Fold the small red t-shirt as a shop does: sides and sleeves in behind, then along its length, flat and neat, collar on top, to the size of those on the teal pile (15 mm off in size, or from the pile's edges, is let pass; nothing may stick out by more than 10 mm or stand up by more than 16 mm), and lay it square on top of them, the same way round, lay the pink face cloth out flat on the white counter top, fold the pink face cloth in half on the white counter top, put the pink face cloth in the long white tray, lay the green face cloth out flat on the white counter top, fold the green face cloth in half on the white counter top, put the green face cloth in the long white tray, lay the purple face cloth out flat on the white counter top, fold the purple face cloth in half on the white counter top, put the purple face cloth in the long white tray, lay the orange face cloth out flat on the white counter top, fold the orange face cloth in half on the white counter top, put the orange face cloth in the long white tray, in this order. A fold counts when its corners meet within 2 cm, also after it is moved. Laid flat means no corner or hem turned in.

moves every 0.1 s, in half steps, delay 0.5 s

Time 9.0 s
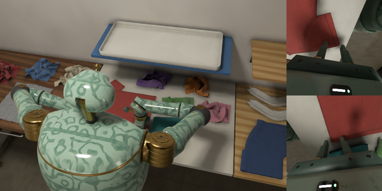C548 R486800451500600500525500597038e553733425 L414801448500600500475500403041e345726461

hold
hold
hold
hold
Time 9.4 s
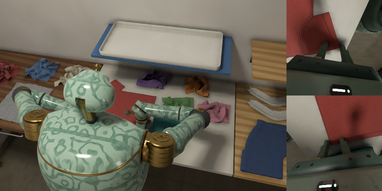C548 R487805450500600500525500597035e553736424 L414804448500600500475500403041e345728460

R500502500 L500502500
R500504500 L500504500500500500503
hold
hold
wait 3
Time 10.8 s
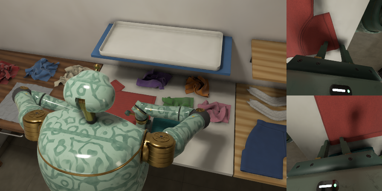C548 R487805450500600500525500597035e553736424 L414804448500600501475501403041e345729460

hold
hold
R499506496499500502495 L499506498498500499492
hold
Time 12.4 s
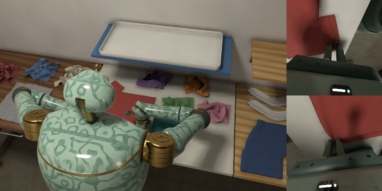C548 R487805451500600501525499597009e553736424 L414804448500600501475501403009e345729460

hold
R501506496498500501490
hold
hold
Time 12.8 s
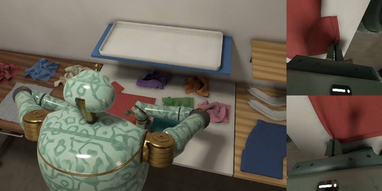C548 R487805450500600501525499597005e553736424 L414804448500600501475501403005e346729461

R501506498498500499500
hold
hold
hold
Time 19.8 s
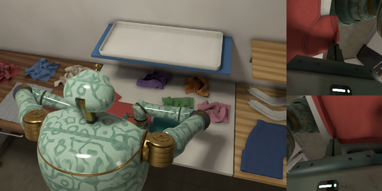C548 R482800432492594467523534591004e553737422 L409799430490592461477460411004e346727462

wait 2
R500496500498500501500 L501488502
R499492502496500501500 L502476507
R501492504496500501500 L503468511498500499500
R501492504496500501500 L504466516
R503490505496500501500 L506466523498500501500
R502490507495500503500 L507466525
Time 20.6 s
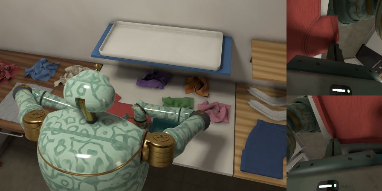C548 R482800431492594467523534591004e553737422 L409799429490591461478460411004e346726462

R502492509495500503500 L508468529498502501500
R502492509494500500500 L511468534
R503492511494500500500 L513470541498500501500
R504494514495500503500 L511474547
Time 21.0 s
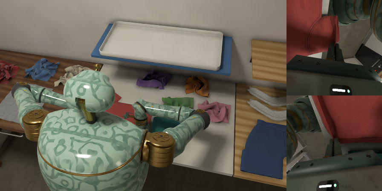C548 R482799432491593464523537590004e553736423 L410793432490591460478459412004e346721463

R504494514495500503500 L512478552498500501500
R504496516496500501500 L515482555496500499500
R504496516494500500500 L516488559
R504498516493500502500 L515492561498500501500
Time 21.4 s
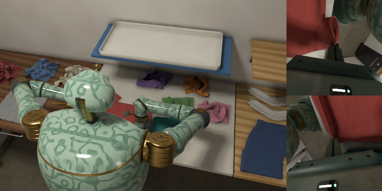C548 R483797434491591460523541589004e552735424 L412786439489591459477458412004e348716466

R506500516493500502500 L516498559
R505502518495500503500 L516504559498500501500
R503504518496500501500 L514512558
R504504516494500500500 L514518556498500499500
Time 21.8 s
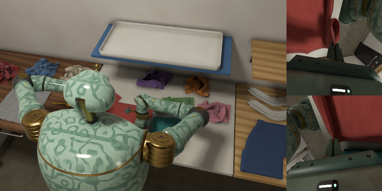C548 R483796438489590457522544587004e551734426 L415782450489590457478456413004e351713468

R504504514493500502500 L514522552
R504506514495500503500 L513524548500500500500
R503506511496500501500 L512528543499500502500
R503508511496500501500 L511532541
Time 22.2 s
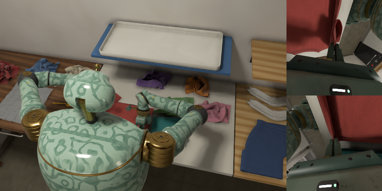C548 R484797442488588453521548585004e549734427 L418782463488589455478453414004e357714471

R503508509496500501500 L509534534498500499500
R502508507496500501500 L506534529
R501508504496500501500 L504534522500500500500
R501508504495502503500 L505532518499500502500
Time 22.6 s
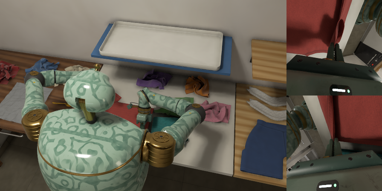C548 R485798445487585450521552583004e547733429 L421787474488588454478452415004e364717473

R501508502495500503500 L504532514
R501506502496500501500 L503528509500500500500
R500504500 L501516504
hold
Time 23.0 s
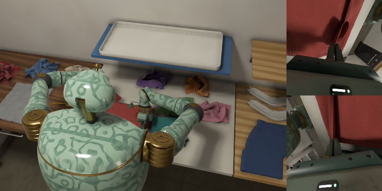C548 R486800447487584447521555581004e545734430 L422794482488587452478451416004e370722474

L500500500
hold
hold
hold
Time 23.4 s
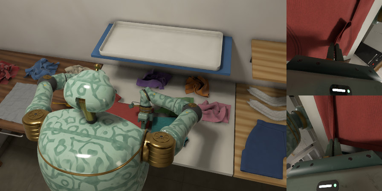C548 R486801448486582444520558579004e544735430 L423800484488587452479450416004e374725474

R501492504502500501516e501502498 L501494502505500497518
R502486509504500499520e504498499 L502488509511500497522
R504484514512500495500 L504486514522500496500
R505484518521500494504 L505486518529500494504
R506482523527500493500 L506486523532500491500
R508482528531500493504 L507486527532500491504
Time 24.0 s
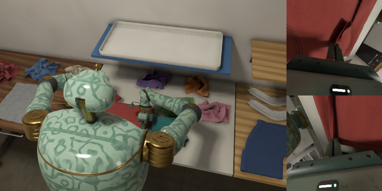C548 R486801448486582444520557579004e544735430 L423801485488587452478451416004e373725474

R512486537534500491500 L509490534534500491500
R513492539534500491500 L510494536534500491500
R507496525521500494500 L508498523523498494500
hold
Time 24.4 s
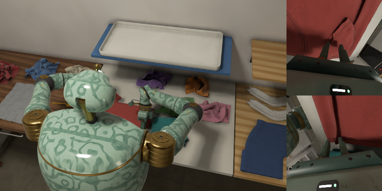C548 R487798451488588453522548585028e547732430 L424798488491594467477466409030e367722473

L500500500502500499500
hold
R501498498502500501500
hold
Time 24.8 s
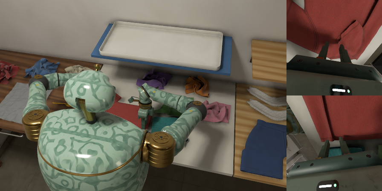C548 R489796458493597475524526594032e550729429 L426797495497599490475490404034e363722472

R500500500
R501500502 L499498502
R504500516504500499500 L504500514504496495500
R507500531509500497503 L512500529505492489503
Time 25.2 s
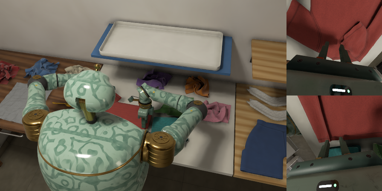C548 R489796459494597476524525594032e550729429 L426797495498600492475492403034e363722472

R512500543512500495500 L515504540508488488500
R513500548514500496500 L517504547509488484500
R514502552516500496500 L518504551510486482500
R515502555518500495500 L518504551512484481503
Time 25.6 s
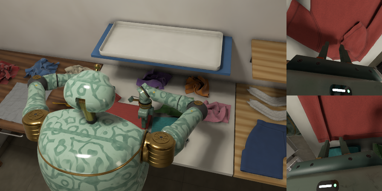C548 R489796459494597477524524594032e550729429 L426797496499600492476492403034e363722472

R517504555520500496500 L519504554513484479500
R516504553518500495500 L519504556513484479500
R514506550513500498500 L519504554513484479500
R515506548 L519504549512486481500
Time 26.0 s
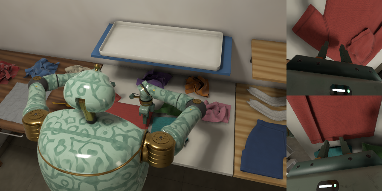C548 R492796469497599486525515596035e548727431 L430797504509600498483500401037e363724471

R515508542 L516504544508492488500
R512506537 L515504542
R510506530 L512504535
R508506523 L510504528
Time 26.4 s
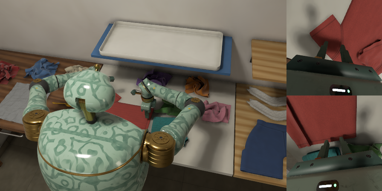C548 R495797480500600498525502597035e546727433 L434799516523597508495509401040e364728470

R504504514 L506502516
hold
L500498500500498500500
hold
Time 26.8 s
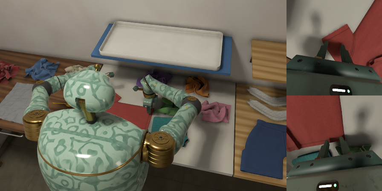C548 R498799489500600499525501597035e542727435 L437800525529595513501514401040e369730471

hold
R499502502500500500495 L501500502498500501496
R499504504 L504502507494500505500
R501508504 L505506510492500506500
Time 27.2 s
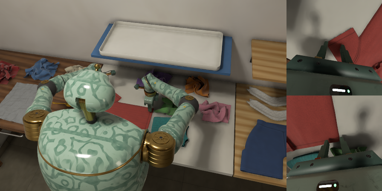C548 R498800492500600500525501597035e541727435 L438800529529595514501514401040e372731472

R501512504 L506508508489500507500
R501514504 L505510506488500507500
R499516504 L503512503489500507500
R499516502e492516498 L502512501492500506500
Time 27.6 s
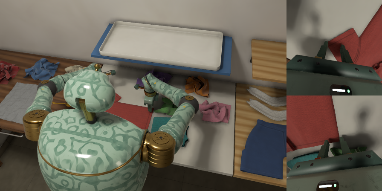C548 R498800492500600500525500597030e541728436 L438800529529595512502512401036e374730472

R500516500 L502510499493500504500
L501506498495500503500
hold
hold
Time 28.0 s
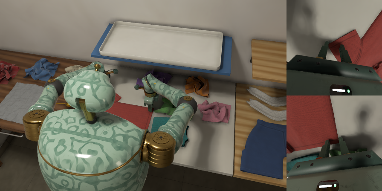C548 R499803493500600499525501597030e539729436 L439802531524597505501505400036e383731473

hold
R500506500
R500508500
hold
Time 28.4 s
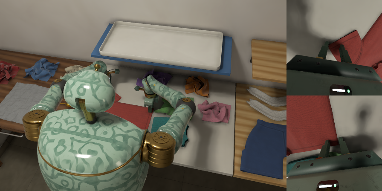C548 R499805493500600500525501597030e538731436 L440804531521598500501500400036e388731474

hold
R499508498501500498495 L499504498500500500490
R499506496501500498490 L499502496500500500490
R499506496 L498502493500500500490
R499506496502500501493 L497502495502500501490
R500506494 L497502495
R500506494500500500497 L498502493500500500494
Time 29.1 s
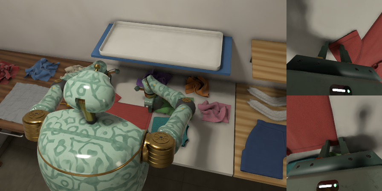C548 R498805493500600499525501597030e538731436 L440804531521598500501500400036e388731474

R500506492 L498502493
R500506494500500500497 L498502493500500500497
R498506491 L498502493
L498502493500500500495
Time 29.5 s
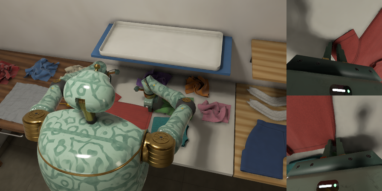C548 R498805492500600500525500597013e539731435 L439804530521598501501501400016e385731473

R500506492 L498502491
R500506492 L498502493
hold
L499502498
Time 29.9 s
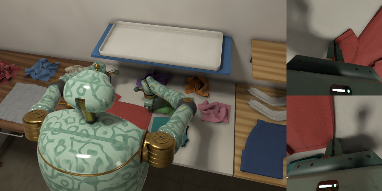C548 R498805491500600500525500597005e539731435 L439804529521598501501501400005e384731473

hold
hold
R499502496502500499500 L499492498506504502500e487488502
R500498494504500499500 L497484495511508503500
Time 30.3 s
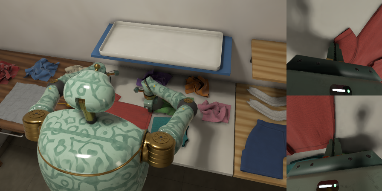C548 R498805491500600500525500597005e540731435 L439804527521598501501500400003e382731473

R498494491505500497500 L497476491516510503500
R498490491507500498500 L496472484516512503500
R498488493507500498500 L495468482518512503500
R498488491507500498500 L494466479517514505500
R497486489507500498500 L493468475519516506500
